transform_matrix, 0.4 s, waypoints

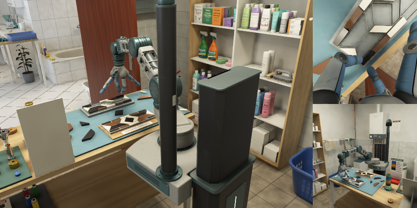R 704 -182 918, 1 3 -100, 98 -18 0, 23, tips 0 -21 158, 124 0 138, 0 21 158, -124 0 138. Base. Camera -563 653 1510, 68 -60 -42, -67 -74 -3
matrix: 0.181 0.983 0.008 0.704 0.983 -0.181 0.028 -0.182 0.029 0.003 -1.000 0.918; gripper: 0.023; thumb: 0.000 -0.021 0.158; index: 0.124 0.000 0.138; middle: 0.000 0.021 0.158; ring: -0.124 0.000 0.138
base: 0.000 0.000 0.000

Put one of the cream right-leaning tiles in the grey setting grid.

matrix: 0.613 0.790 0.014 0.689 0.790 -0.613 0.009 -0.256 0.016 0.005 -1.000 0.921; thumb: 0.000 -0.020 0.158
